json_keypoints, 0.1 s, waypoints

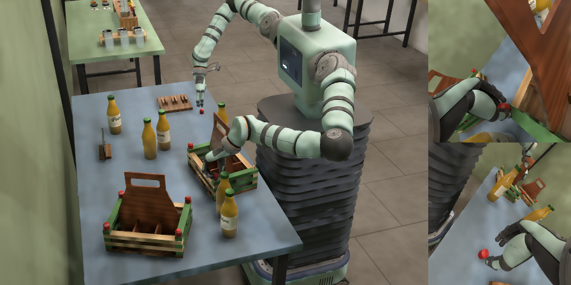R 334 -340 56, 0 0 -100, 39 92 0, 33, tips 12 17 105, 17 62 105, 3 62 106. L 450 243 105, -4 0 -100, -97 24 3, 14, tips 13 -25 106, 18 -53 106, 4 -52 105. Base. Camera 802 1418 1019, -24 -81 -54, -96 29 -1
{"right": {"points": [334.8, -340.2, 175.8, 324.1, -364.4, 55.8, 344.8, -315.9, 55.7], "thumb": [12.4, 16.7, 104.7], "index": [17.3, 62.3, 105.2], "middle": [3.0, 61.7, 105.8]}, "left": {"points": [454.0, 243.1, 224.9, 433.1, 247.2, 105.5, 466.4, 238.9, 104.4], "thumb": [12.9, -25.3, 106.1], "index": [18.1, -53.0, 105.7], "middle": [3.8, -51.6, 104.5]}, "base": [0.0, 0.0, 0.000]}

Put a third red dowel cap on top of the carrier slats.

{"right": {"points": [334.7, -340.2, 175.6, 324.3, -364.7, 55.6, 344.8, -316.4, 55.5], "thumb": [12.5, 17.8, 104.5], "index": [17.3, 62.4, 105.2], "middle": [3.0, 61.9, 105.8]}, "left": {"points": [453.7, 241.7, 220.3, 433.0, 245.8, 100.9, 465.9, 237.6, 99.8], "thumb": [12.9, -25.3, 105.1], "index": [18.0, -52.8, 105.7], "middle": [3.8, -51.8, 104.7]}}
